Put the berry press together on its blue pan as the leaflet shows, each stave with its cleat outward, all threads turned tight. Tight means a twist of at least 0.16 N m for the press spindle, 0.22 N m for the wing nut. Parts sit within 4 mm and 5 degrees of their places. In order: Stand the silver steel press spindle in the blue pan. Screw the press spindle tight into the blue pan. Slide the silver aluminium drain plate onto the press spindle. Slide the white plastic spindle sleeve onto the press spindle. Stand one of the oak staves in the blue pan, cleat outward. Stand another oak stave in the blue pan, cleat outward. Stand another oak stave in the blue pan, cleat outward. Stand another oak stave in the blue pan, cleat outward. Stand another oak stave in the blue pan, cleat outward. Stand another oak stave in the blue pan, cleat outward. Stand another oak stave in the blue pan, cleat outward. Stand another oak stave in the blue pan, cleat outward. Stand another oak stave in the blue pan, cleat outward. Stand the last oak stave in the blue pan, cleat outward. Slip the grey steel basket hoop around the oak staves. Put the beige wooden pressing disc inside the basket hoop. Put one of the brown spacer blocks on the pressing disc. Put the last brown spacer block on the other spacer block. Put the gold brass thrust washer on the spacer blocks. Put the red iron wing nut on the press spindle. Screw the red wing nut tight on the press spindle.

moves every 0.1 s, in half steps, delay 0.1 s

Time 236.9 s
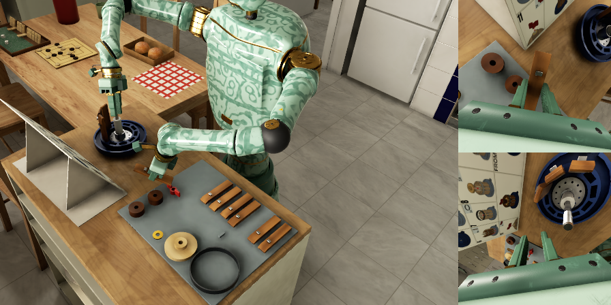C542 R411713537506591460520538590027e405648630 L446736489465590525523483596026e536672463

R537496490481470502500 L491482548504534518500
R536496488481472502503 L491482548504534518500
R536494488482472504500 L493482547504534518500
R537494490482472504500 L492482545504532518500
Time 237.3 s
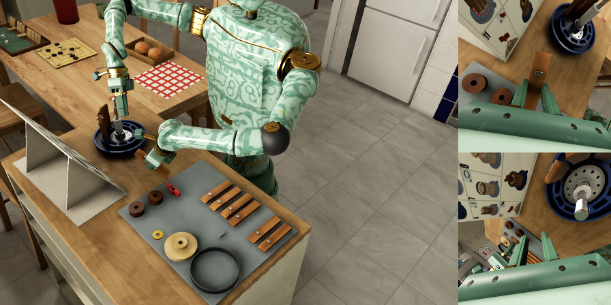C542 R418712535513586451503549587027e404652633 L444733497461585535544484588026e535675464

R537494490482470504500 L492482545504532518500
R537496490481472502500 L493482547504534518500
R537496490481472502500 L493482547504534518500
R537494490483472501500 L494482544505532517500
